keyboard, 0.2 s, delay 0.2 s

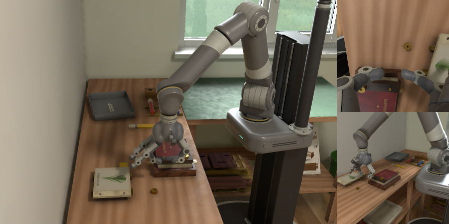R 21 812 1300, -1 100 0, -99 -1 -15, 34, tips 0 -30 158, 30 125 157, 0 28 160, -30 124 156. Base. Camera 913, 1 42 91, 100 -3 0

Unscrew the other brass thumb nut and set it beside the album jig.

> d9 w11 e23
